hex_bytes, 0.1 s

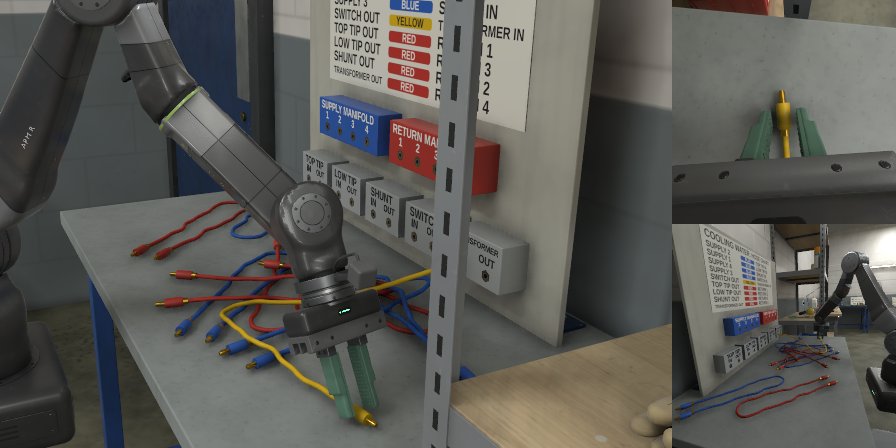R 29 476 783, 27 90 -34, -78 0 -62, 25. Base. Camera 498, 0 31 95, 100 -1 0

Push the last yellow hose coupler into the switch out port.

7FA7FB819800800800C54800800800
